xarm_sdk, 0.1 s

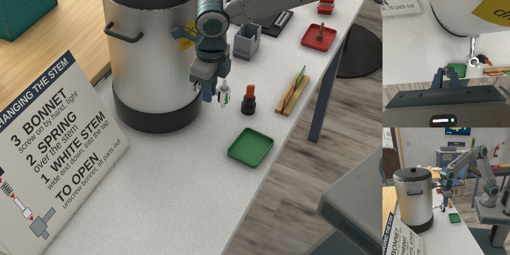R 474 308 203, 1 -1 -100, 36 -93 1, 16. Camera -207 962 1105, 51 -45 -73, -66 -76 1
arm.set_servo_cartesian([474.2, 308.1, 203.2, 179.6, -0.3, 21.0])
arm.set_gripper_position(127)

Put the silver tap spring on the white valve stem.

arm.set_servo_cartesian([487.9, 270.3, 224.2, 179.6, -0.1, 21.0])
arm.set_gripper_position(81)
